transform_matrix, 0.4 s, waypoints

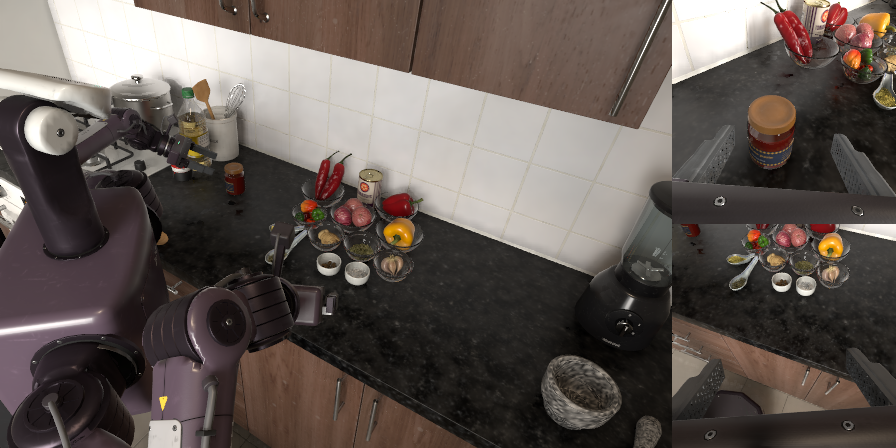R 340 -69 301, 30 68 -67, 93 -35 7, 110. L 208 696 113, 89 -10 -44, -11 -99 0, 87. Camera 267 -521 792, 22 76 -61, 97 -23 6
right matrix: 0.186 0.935 0.304 0.340 0.645 -0.349 0.680 -0.069 0.741 0.070 -0.668 0.301; gripper: 0.110
left matrix: 0.434 -0.113 0.894 0.208 -0.049 -0.994 -0.102 0.696 0.900 0.000 -0.436 0.113; gripper: 0.087

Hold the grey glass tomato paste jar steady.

right matrix: 0.185 0.934 0.304 0.340 0.644 -0.349 0.680 -0.070 0.742 0.070 -0.667 0.301
left matrix: 0.386 -0.061 0.920 0.215 -0.026 -0.998 -0.055 0.696 0.922 -0.002 -0.387 0.099; gripper: 0.084
